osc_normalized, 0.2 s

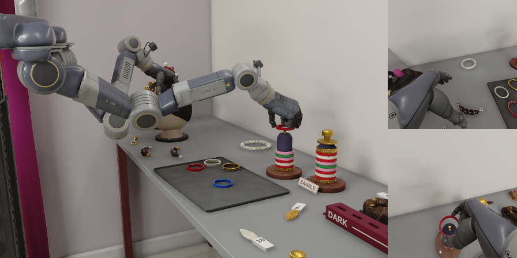R 778 -128 924, 25 49 -84, 89 -45 0, 36, tips 16 11 125, 15 80 126, 6 44 69, -10 41 61, -22 40 55. L 474 221 982, 16 -30 -94, -88 -48 0, 96, tips 15 12 123, 21 -106 124, 4 -106 125, -13 -107 122, -28 -104 102. Base. Camera 228 -1309 1209, 21 95 -22, 98 -22 -3

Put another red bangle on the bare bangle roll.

[0.006, 0.001, -0.114, 0.000, 0.000, 0.000, 0.55, 0.000, 0.000, 0.000, 0.000, 0.000, 0.000, 0.000, 0.000, 0.000, 0.000, 0.000, 0.000, 0.000, 0.000, 0.000, 0.000, 0.000, 0.000, 0.000, 0.000, 0.000, -1.00, 0.000, 0.000, 0.000, 0.000, 0.000, 0.000, 0.000, 0.000, 0.000, 0.000, 0.000, 0.000, 0.000, 0.000, 0.000, 0.000, 0.000, 0.000]
